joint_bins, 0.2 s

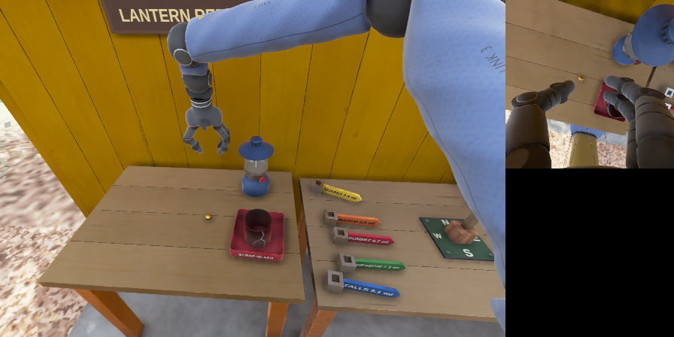R joints 114 -1 -109 85 -69 14 -106, 806 216 347, 19 4 -98, 22 -98 0, 51, tips 0 -37 176, 15 36 178, -15 36 178. Torso joints 734. Camera 143 5 801, 77 7 -63, 8 -100 0

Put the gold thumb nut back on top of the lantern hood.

123 119 127 126 128 132 135 86 128 128 128 128 128 128 128 128 128 128
